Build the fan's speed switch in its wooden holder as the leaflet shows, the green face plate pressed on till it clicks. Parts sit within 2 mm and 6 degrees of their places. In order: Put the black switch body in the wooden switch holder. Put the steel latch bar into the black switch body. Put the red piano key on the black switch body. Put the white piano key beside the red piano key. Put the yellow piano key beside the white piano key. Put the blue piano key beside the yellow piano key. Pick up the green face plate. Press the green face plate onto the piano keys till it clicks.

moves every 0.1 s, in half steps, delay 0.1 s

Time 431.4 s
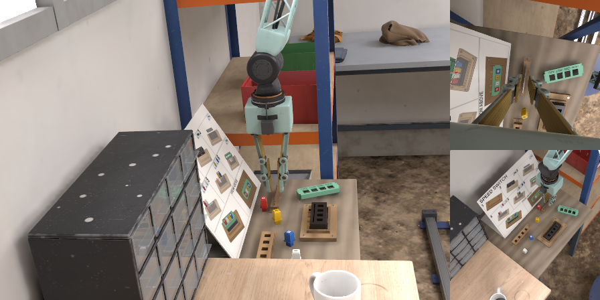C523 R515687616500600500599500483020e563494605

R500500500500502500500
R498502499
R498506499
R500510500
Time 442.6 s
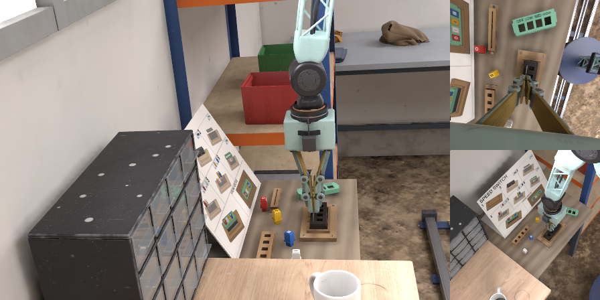C523 R538686580500600500599500483001e567487580

R500506500
R501504498
hold
R500502500
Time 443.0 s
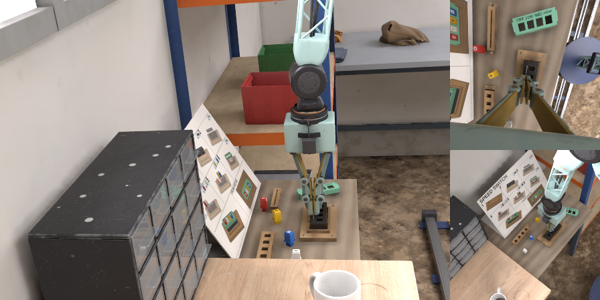C523 R538687580500600500599500483001e566488579

hold
hold
hold
R500500500500500500510
R500500500500500500508
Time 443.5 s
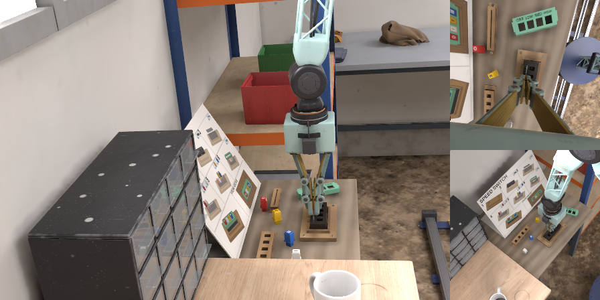C523 R538687580500600500599500483001e566488579

hold
hold
hold
hold
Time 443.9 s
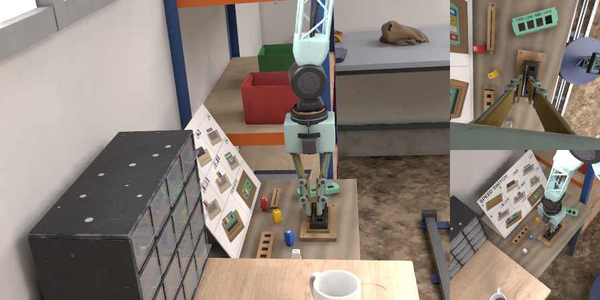C523 R538687580500600500599500483014e566488579

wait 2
R500496500
R500488500
R500480500
R496474502500496500500
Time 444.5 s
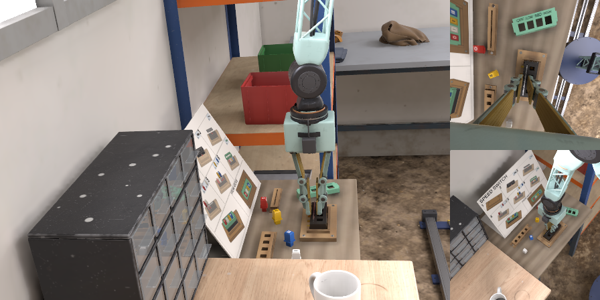C523 R538685580500600500599500483014e568486579

R490472508500486500516
R479476517500466500500
R467484526500448500500
R456492533500434500500
